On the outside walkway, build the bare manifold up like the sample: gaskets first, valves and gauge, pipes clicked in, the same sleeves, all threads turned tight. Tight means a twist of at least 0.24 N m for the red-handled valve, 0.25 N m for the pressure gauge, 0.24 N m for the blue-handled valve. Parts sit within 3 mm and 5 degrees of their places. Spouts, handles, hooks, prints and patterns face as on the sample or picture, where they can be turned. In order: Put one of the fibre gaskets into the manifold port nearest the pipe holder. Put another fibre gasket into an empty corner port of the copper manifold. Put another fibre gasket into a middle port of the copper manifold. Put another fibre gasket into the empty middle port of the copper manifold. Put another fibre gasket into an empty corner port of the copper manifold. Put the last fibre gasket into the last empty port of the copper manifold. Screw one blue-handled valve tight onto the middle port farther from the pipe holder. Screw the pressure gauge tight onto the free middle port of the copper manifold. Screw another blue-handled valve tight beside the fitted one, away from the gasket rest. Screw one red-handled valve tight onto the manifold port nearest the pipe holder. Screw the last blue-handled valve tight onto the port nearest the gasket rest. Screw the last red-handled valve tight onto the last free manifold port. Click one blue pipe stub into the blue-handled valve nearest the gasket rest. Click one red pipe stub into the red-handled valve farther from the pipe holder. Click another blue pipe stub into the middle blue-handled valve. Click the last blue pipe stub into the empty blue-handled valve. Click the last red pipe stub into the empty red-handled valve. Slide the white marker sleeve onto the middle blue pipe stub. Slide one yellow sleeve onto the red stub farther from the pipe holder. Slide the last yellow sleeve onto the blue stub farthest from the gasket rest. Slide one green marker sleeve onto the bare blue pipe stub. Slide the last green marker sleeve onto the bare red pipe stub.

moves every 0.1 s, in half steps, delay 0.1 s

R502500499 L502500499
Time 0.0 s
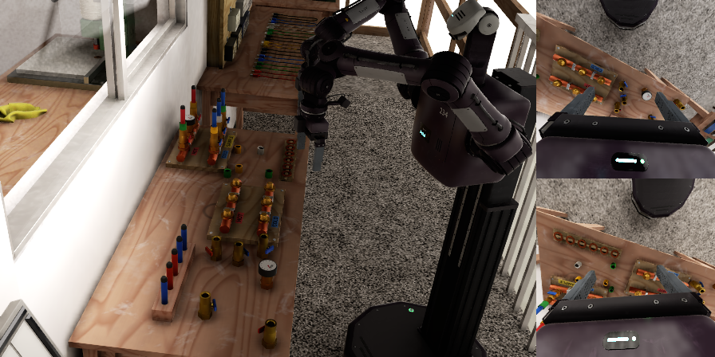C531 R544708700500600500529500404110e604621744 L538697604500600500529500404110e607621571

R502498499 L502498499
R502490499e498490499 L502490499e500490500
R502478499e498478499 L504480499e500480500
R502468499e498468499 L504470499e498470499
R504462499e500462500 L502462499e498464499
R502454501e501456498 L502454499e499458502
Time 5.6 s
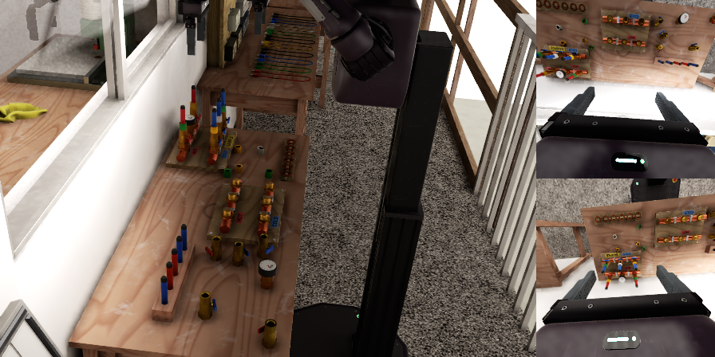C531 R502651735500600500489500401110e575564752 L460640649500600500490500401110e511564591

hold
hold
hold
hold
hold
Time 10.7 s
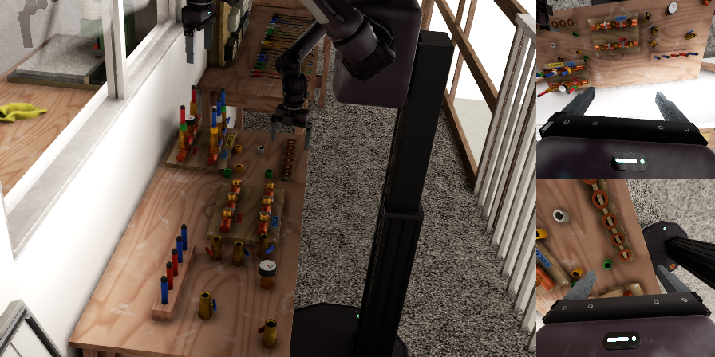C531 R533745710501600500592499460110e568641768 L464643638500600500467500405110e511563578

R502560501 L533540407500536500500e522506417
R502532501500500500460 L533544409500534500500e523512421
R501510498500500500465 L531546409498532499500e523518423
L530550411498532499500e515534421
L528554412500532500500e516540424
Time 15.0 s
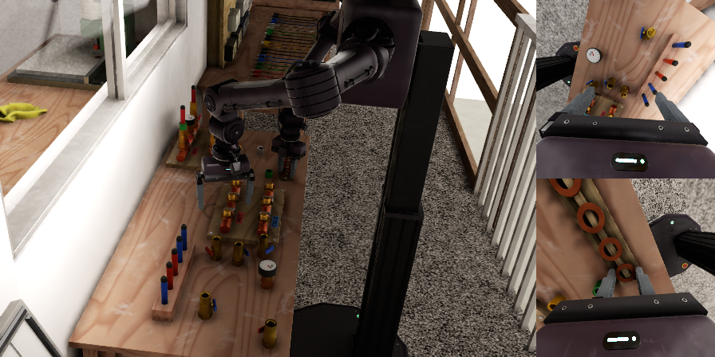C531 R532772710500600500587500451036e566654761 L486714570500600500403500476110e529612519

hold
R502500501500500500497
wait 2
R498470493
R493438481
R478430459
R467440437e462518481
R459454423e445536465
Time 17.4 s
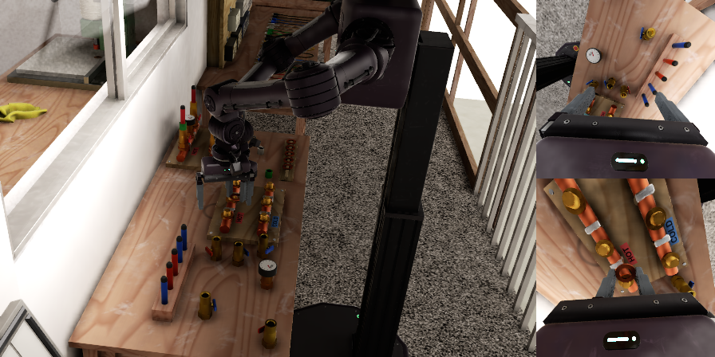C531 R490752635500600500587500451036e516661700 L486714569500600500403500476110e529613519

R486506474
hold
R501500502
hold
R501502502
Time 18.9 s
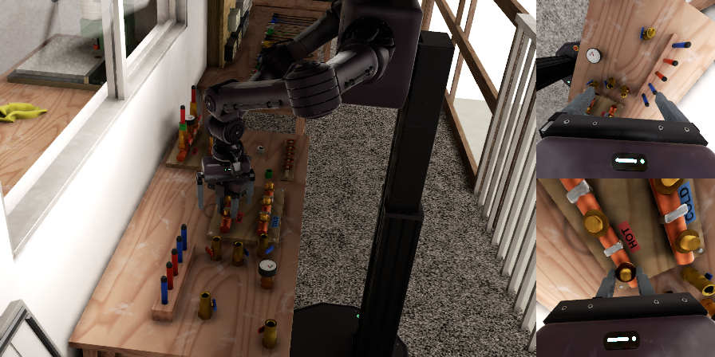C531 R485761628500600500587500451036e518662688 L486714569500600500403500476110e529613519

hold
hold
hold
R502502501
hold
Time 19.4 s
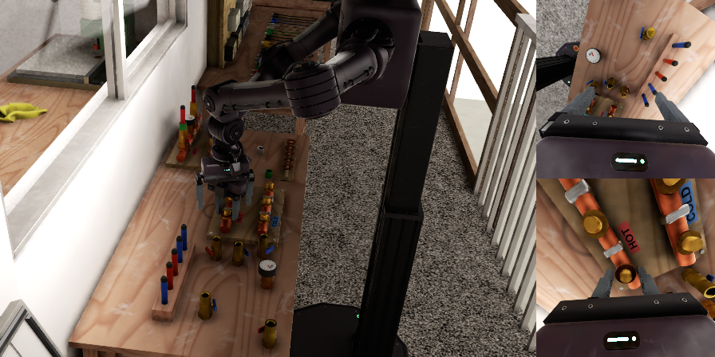C531 R485762628500600500587500451046e518662688 L486714569500600500403500476110e529613519

hold
hold
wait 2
R503500503
R503500505
hold
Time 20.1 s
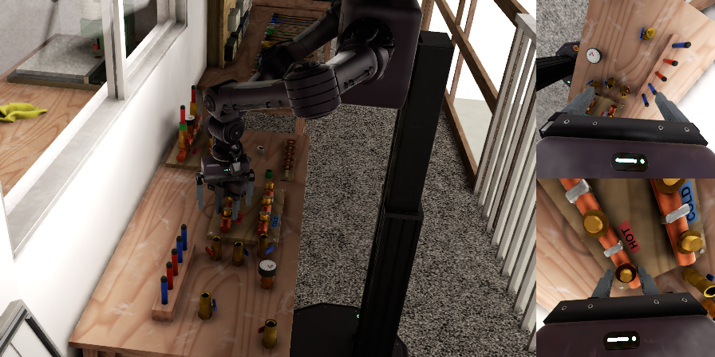C531 R485762628500600500587500451046e518662688 L486714569500600500403500476110e529613519

hold
hold
R509470513500498500500
R517442529500494500507
R529450562499490502500e491490587
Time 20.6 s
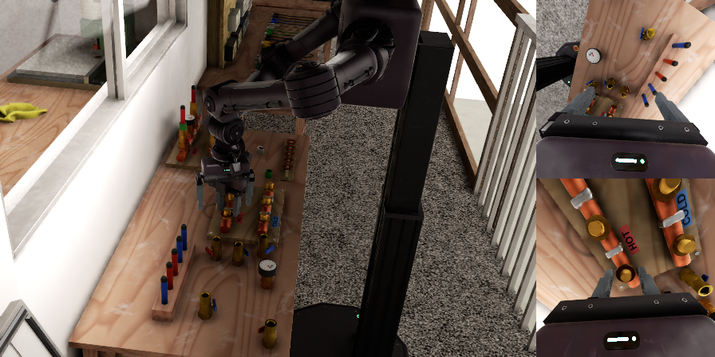C531 R486757630500600500588500452046e517662691 L486714569500600500403500476110e529613519

R545472587500488500500
R554486601500488500500
R553490603500488500500
R554496601501488498500
R554498599501488498500
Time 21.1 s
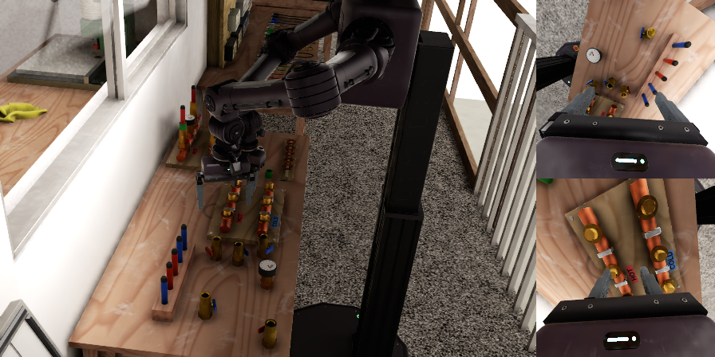C531 R498750654499600500592501462053e520661719 L486714570500600500403500476110e529612519

R554500601500488500500
R552502601500490500500e548472592
R552504601500490500500
R552504599500490500500
R552506599500490500500
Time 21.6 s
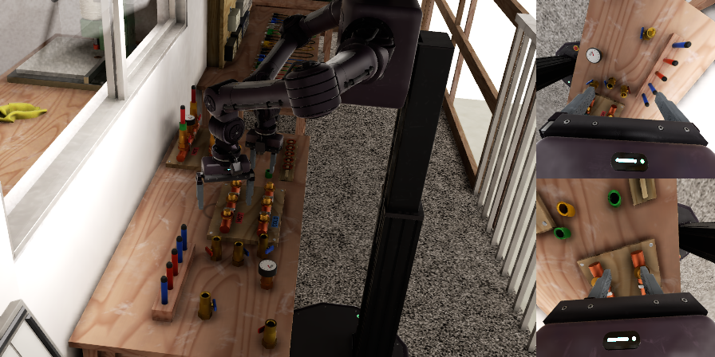C531 R512751681499600500596500471053e533655745 L486714570500600500403500476110e529613519

R552508599501488498500
R552510599500488500500
R552514599500490500500
R553520597500488500500
R547524593500488500500
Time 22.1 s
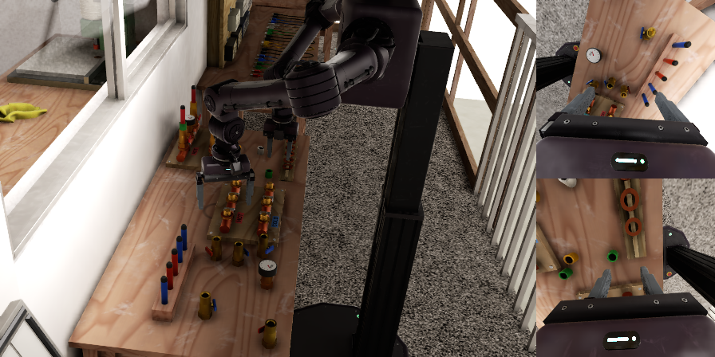C531 R526753708500600500598500481053e554643763 L486714570500600500403500476110e529613519

R539530577500488500500
R525532552500490500500
R514520524500494500500
R506506508
hold
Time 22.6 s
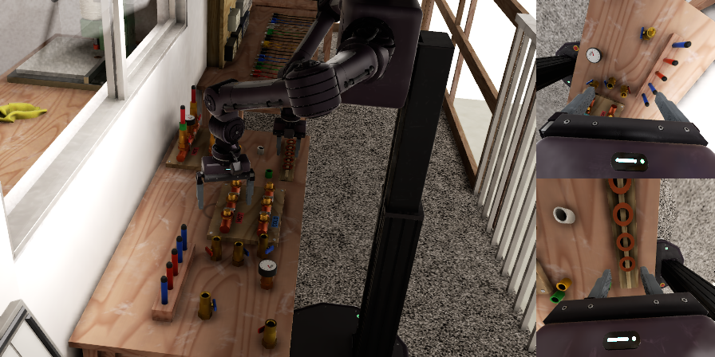C531 R533760723500600499599500490053e565637768 L486714570500600500403500476110e529613519

hold
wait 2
R501502498
R499502496
hold
hold
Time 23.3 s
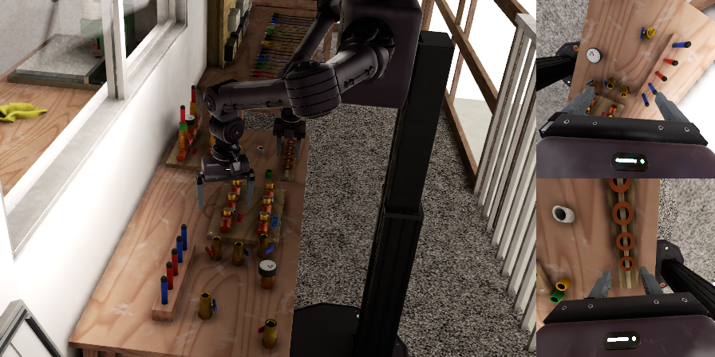C531 R533760723500600500599500490053e564637768 L486714570500600500403500476110e529613519

hold
R506520500e487508494
R509540498
R505544497
R502540499
R502532499
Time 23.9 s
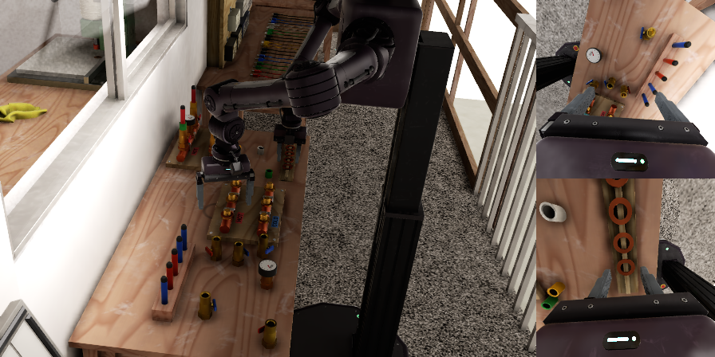C531 R534766723500600500599500490053e562641767 L486714570500600500403500476110e529612519

R502524501
R502514501
hold
hold
R502500501502500501480
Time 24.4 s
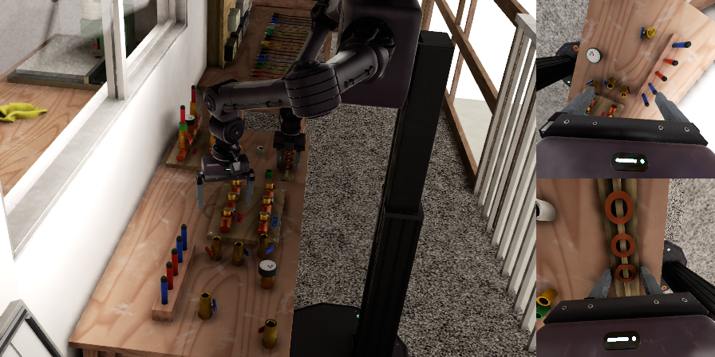C531 R534772722500600500599500490053e560644765 L486714570500600500403500476110e529612519

hold
R502500499
hold
hold
hold
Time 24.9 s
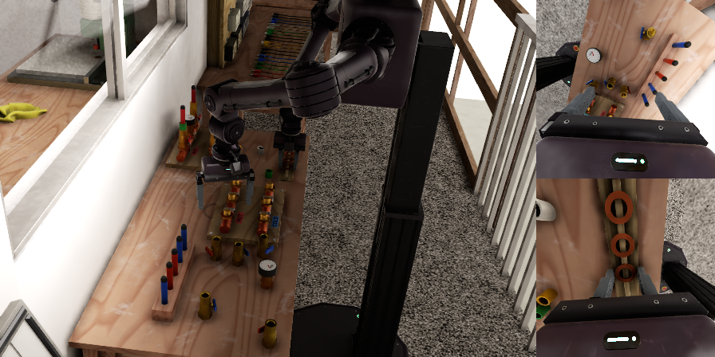C531 R534772722500600500599500490037e560644765 L486714570500600500403500476110e529612519

hold
hold
R499470489
R495440474
R489436447
R486446422
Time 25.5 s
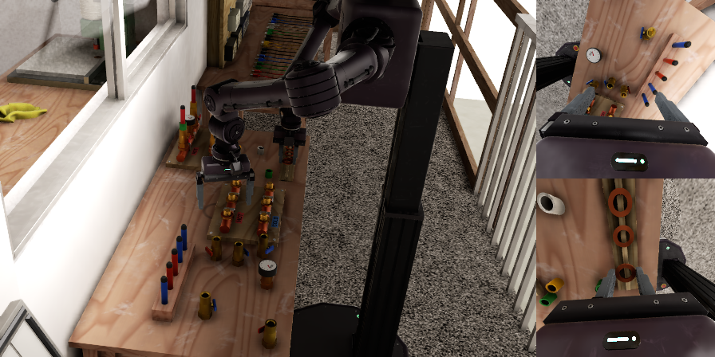C531 R533763719500600500599500490036e561642766 L486714570500600500403500476110e529612519

R480460406
R479472401e439538465
R479480399e431542455
R479484399e432546445
R479488399e435548435
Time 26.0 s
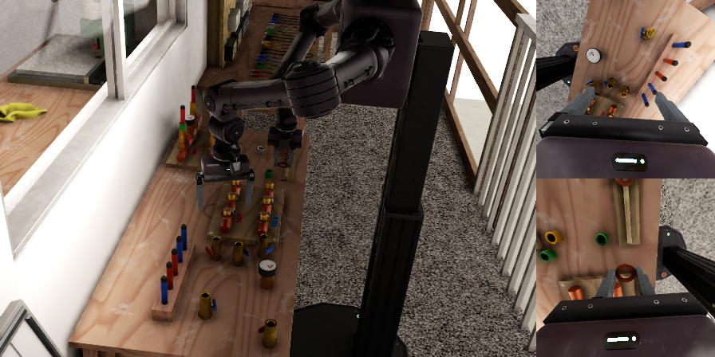C531 R527754692500600500599500490036e549649759 L486714570500600500403500476110e529613519

R479490399e437544427
R480492397e439542419
R480494397e445538413
R480496397e452534410
R480498397e457528406
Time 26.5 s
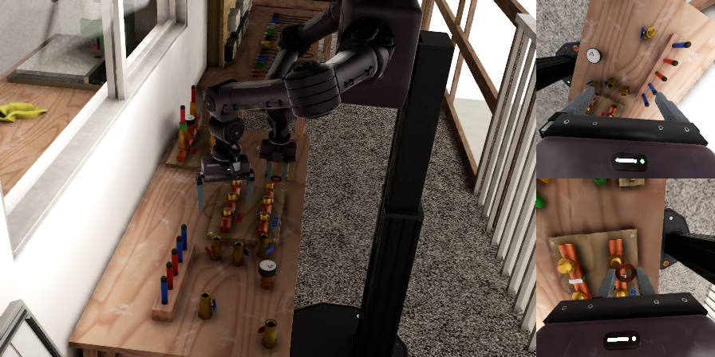C531 R521752664500600500599500490036e532661738 L486714570500600500403500476110e529612519

R479500399e459518404
R479500399e454500401
R479502399e460494400
R478504403e476498403
R484506419e489500418
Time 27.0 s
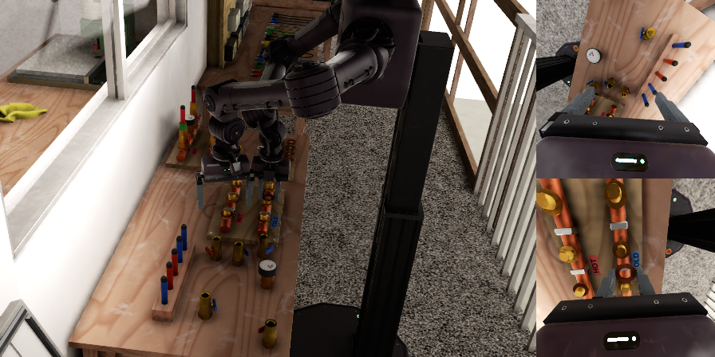C531 R515752636500600501599500490036e520664710 L486714569500600500403500476110e529612519

R489506439
R494506467
hold
R501500502
hold
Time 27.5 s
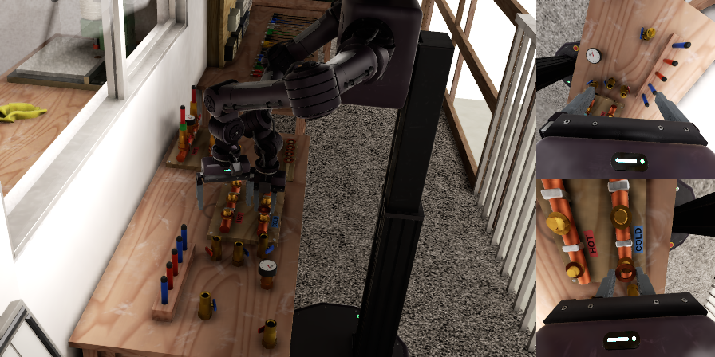C531 R512753625500600501599500490036e519665696 L486714569500600500403500476110e529612519

hold
hold
R501500502
R503500505
hold
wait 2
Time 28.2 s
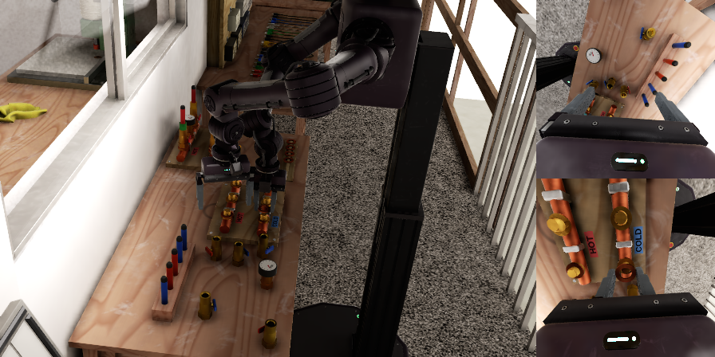C531 R512753625500600501599500490036e519665696 L486714569500600500403500476110e529612519

R502514501
R502526501498500499500
R502528501
R502524501
R504520501
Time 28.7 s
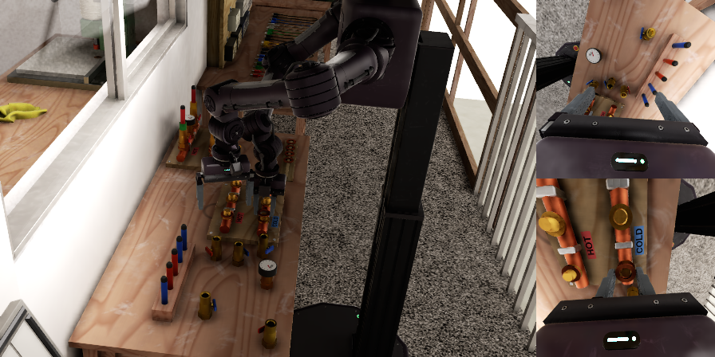C531 R512757625500600500599500490036e520666696 L486714569500600500403500476110e529612519

R501516502
R501510502
hold
hold
R503502503500500500510
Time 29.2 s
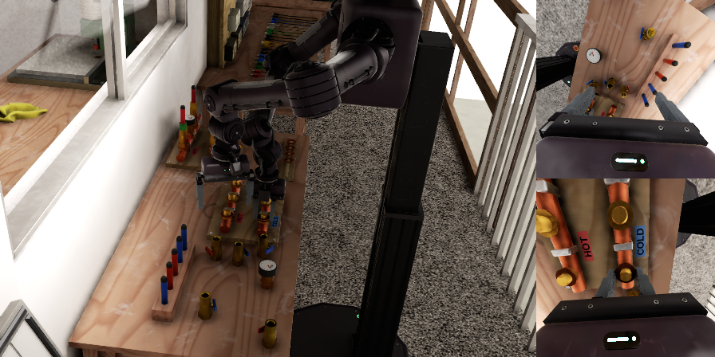C531 R512761625500600500599500490036e521667695 L486714569500600500403500476110e529612519

hold
hold
hold
hold
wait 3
R505472514
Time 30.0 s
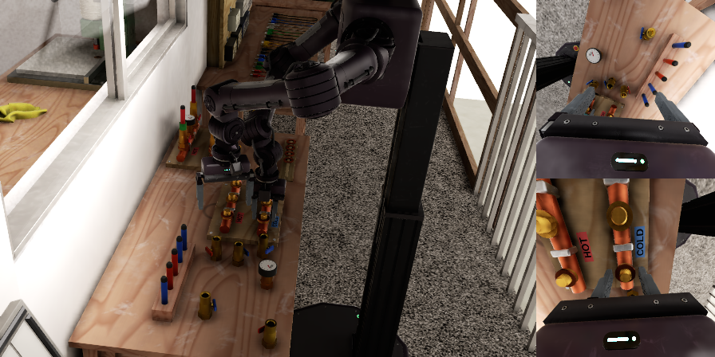C531 R513761625500600500599500490046e521667695 L486714569500600500403500476110e529612519

R508448531500500500506
R512454563
R519474590
R522486603
R523492606e518482602
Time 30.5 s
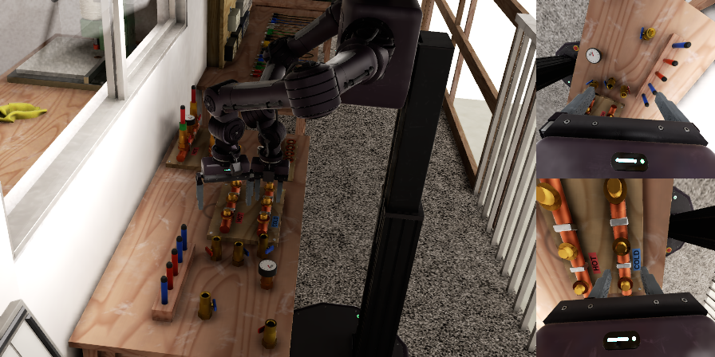C531 R515751640500600500599500490052e520665709 L486714569500600500403500476110e529612519

R525496606e525476600
R524498604
R524500604
R524500604
R524502604
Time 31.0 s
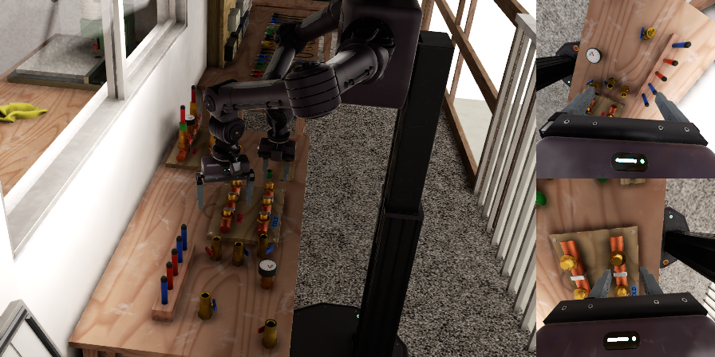C531 R521750669500600500599500490052e529658737 L486714569500600500403500476110e529612519

R524504604
R524504604e563450575
R524504604e565446567
R523506601
R522510603
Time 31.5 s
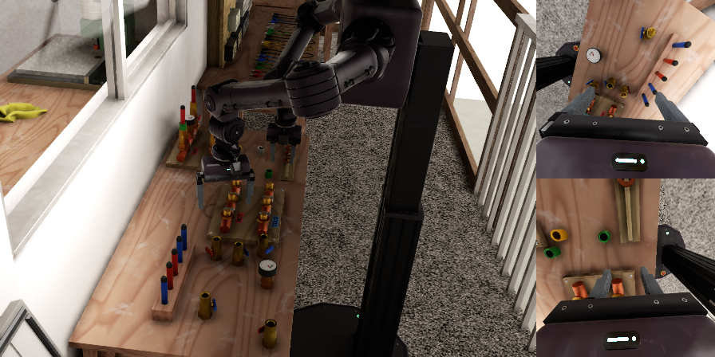C531 R527751697500600500599500490052e546646759 L486714570500600500403500476110e529612519

R522512603
R522514603
R523518599
R522522595
R517528575
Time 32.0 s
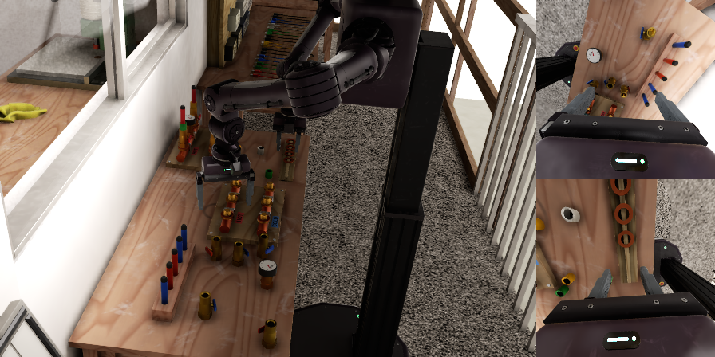C531 R533755725501600500599499490052e564634769 L486714570500600500403500476110e529613519

R513530553
R507520527
R504506507
hold
hold
hold
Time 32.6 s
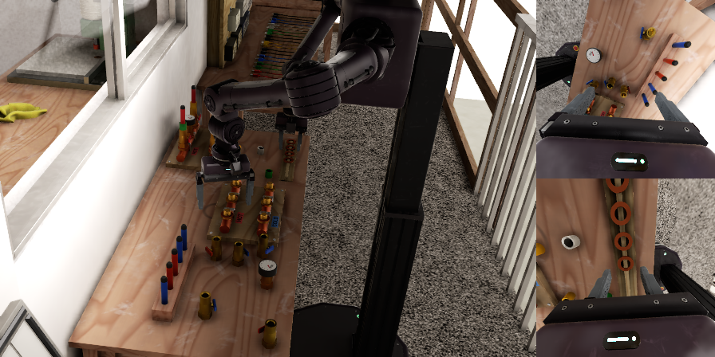C531 R535760735500600500599499490052e569632770 L486714570500600500403500476110e529613519

hold
R501500498
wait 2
R502502499
hold
R502504501
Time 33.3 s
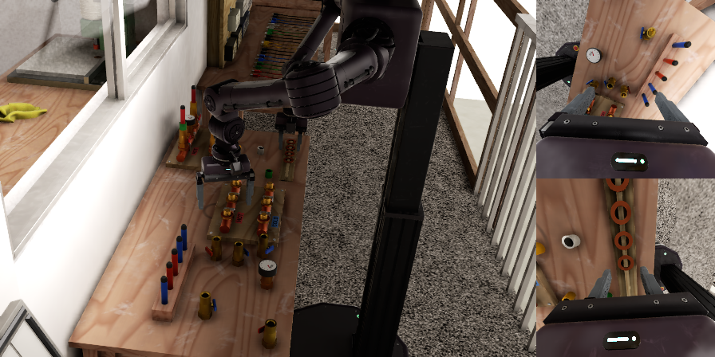C531 R535760735500600500599500490052e568632770 L486714570500600500403500476110e529613519

R502520501499498502500
R502538499
R502544499e475522491
R502540499
R500532500
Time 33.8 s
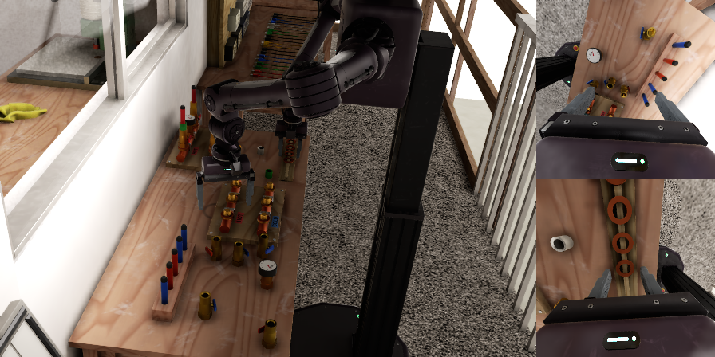C531 R535767735500600499600500491052e565636769 L486714570500600500403500476110e529613519

R502524499
R502512499
R502504499
hold
R502500501502500501481
hold
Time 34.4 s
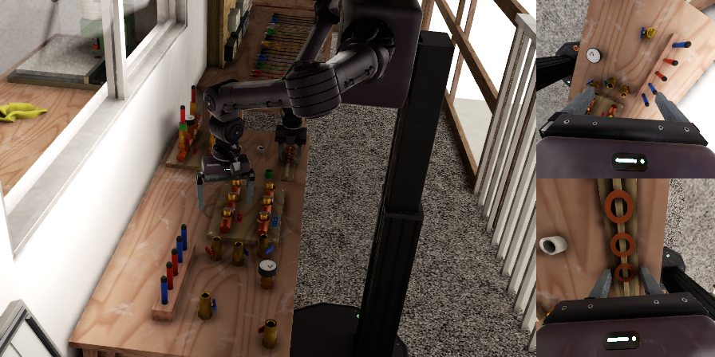C531 R535772734500600499600500491052e563639767 L486714570500600500403500476110e529613519

hold
hold
hold
hold
hold
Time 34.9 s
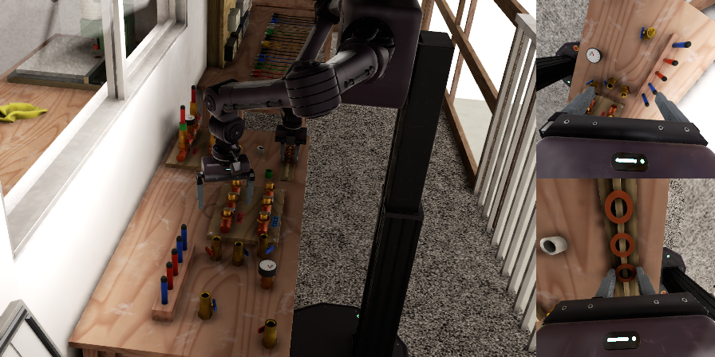C531 R535772734500600500600500491037e563639767 L486714570500600500403500476110e529613519

hold
R500500500500500500496
hold
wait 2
R497472489
R488444474
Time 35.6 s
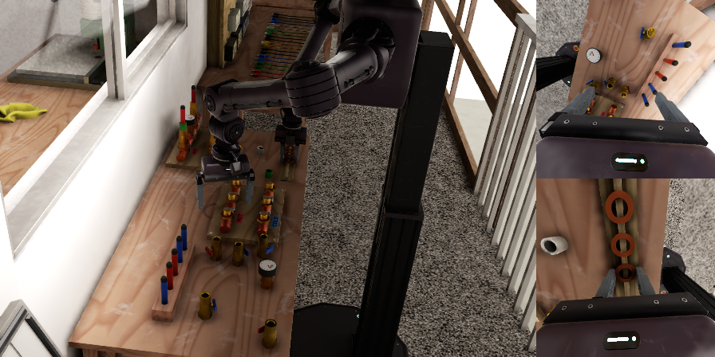C531 R535771734500600500600500491036e563639767 L486714570500600500403500476110e529613519

R474442452
R463454430
R454466417
R451474414
R453480413e434532468
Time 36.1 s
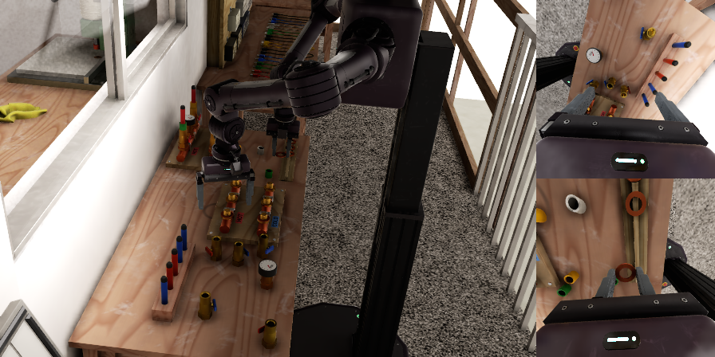C531 R525758718500600500600500491036e559638767 L486714570500600500403500476110e529612519

R453484413e428532460
R453486411e428532454
R452488410
R451492412
R453494413
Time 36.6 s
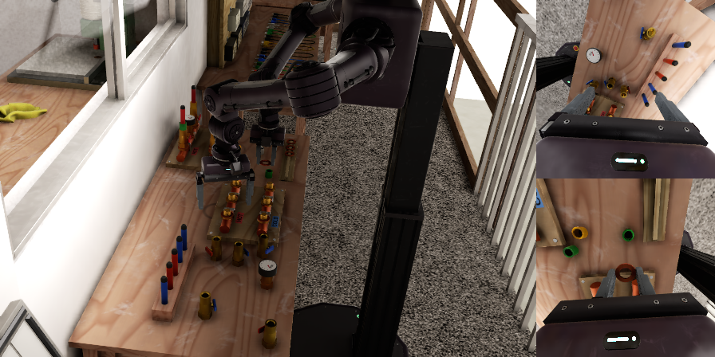C531 R512754693500600500600500491036e540647755 L486714570500600500403500476110e529612519

R453494413
R451494412
R451496412
R451498412e448512418
R453500413e452508415
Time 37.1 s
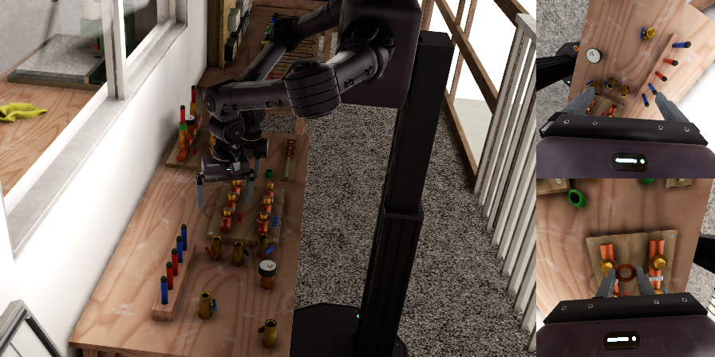C531 R498752669500600500600500491036e524655735 L486714570500600500403500476110e529612519

R454500417e463506415
R463504430e474504427
R473506447
R486504474
R496500493
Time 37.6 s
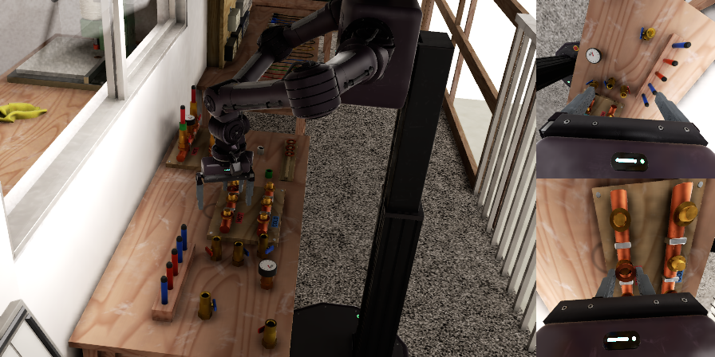C531 R488753650500600500600500491036e515657714 L486714569500600500403500476110e529613519

hold
hold
hold
hold
R503500503
hold
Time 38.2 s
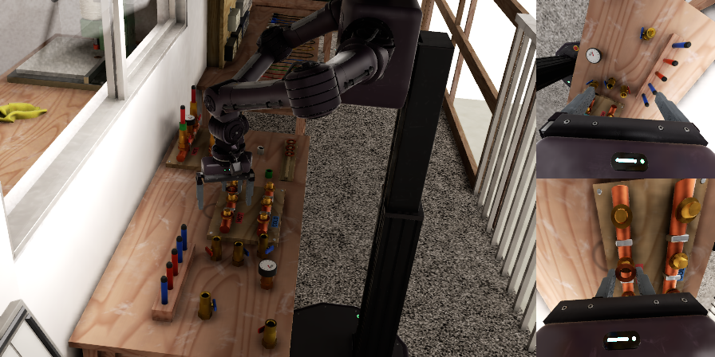C531 R487753650500600500600500491036e515657713 L486714569500600500403500476110e529613519

hold
hold
R501518502
R501536502498500499500
R502538501
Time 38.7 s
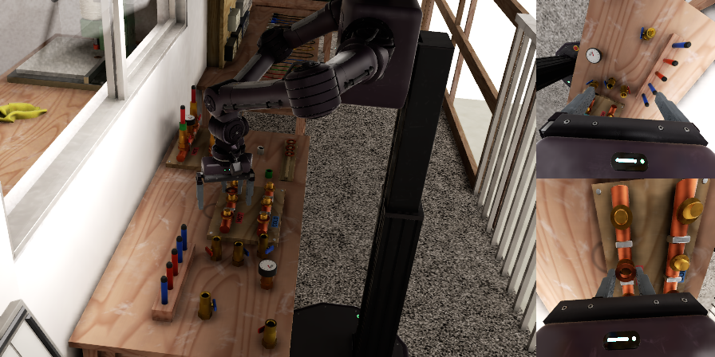C531 R487756650500600500600500491036e515657713 L486714569500600500403500476110e529613519

R502528501
R501516502
hold
hold
R501502502500500500510
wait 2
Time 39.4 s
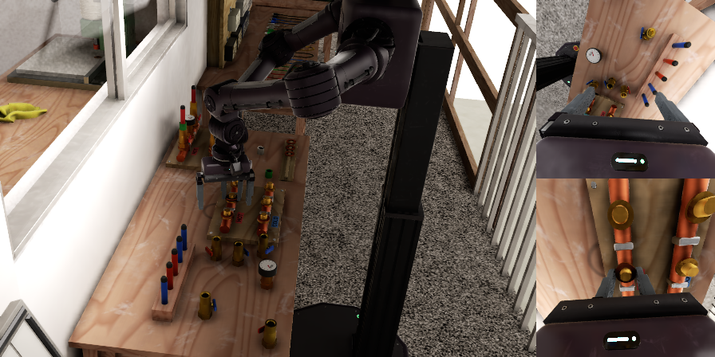C531 R487761650500600499600500491036e516659711 L486714569500600500403500476110e529613519

hold
hold
hold
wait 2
R508470510
R514444524500500500506
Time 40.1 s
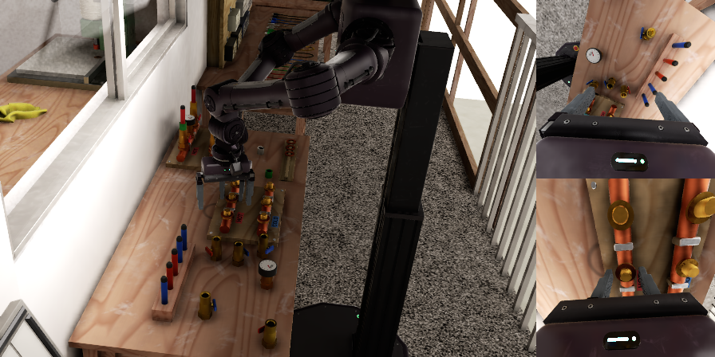C531 R487761650500600499600500491046e516659711 L486714569500600500403500476110e529613519

R525448552
R541468577
R548482592
R549488594e540478589
R550494592e546476585
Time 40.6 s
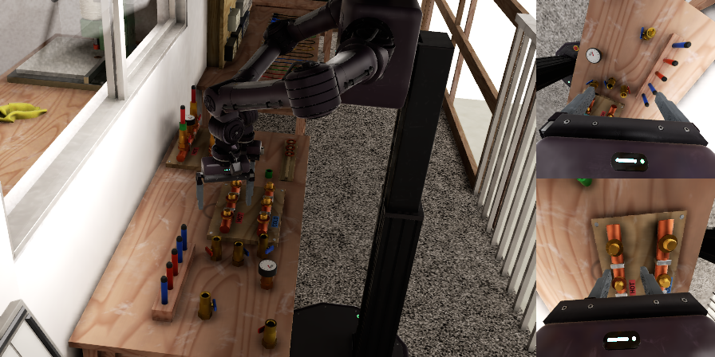C531 R495750666500600499600500491052e521655730 L486714569500600500403500476110e529613519

R550496592e553476580
R550500592e558474576
R547502593e564470571
R548504592e567468566
R550504592e571464560
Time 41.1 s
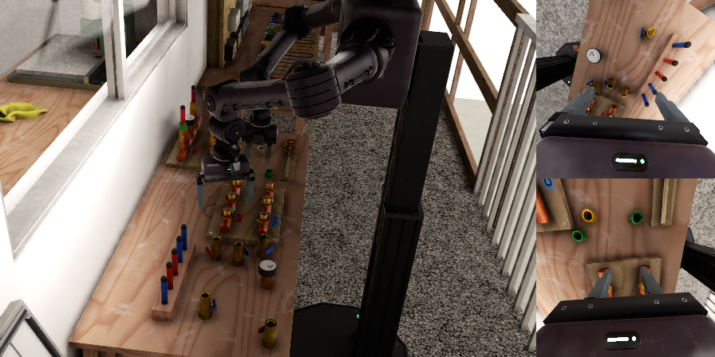C531 R508749691500600499600500491052e536647752 L486714570500600500403500476110e529613519

R550506592
R548508592
R548510592
R548510592
R548512592
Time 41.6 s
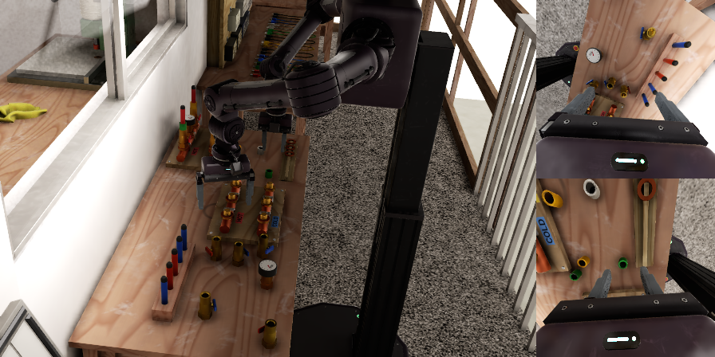C531 R521751716500600499600500491052e556637766 L486714570500600500403500476110e529613519

R548516590
R547522589
R546526585
R536530568
R523530546501502502500
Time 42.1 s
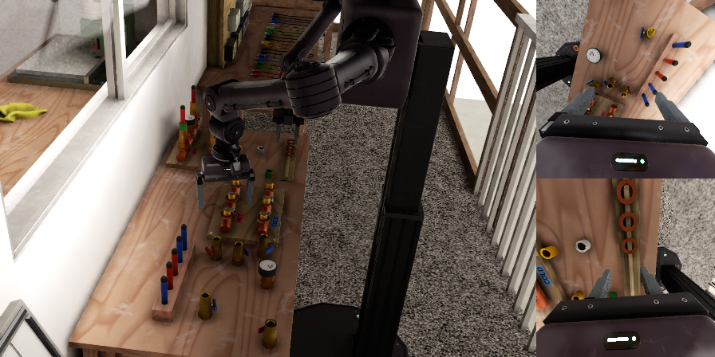C531 R533755741500600499600499491052e572628771 L486714570500600500403500476110e529613519

R513520522
R505508505500500500500
hold
hold
hold
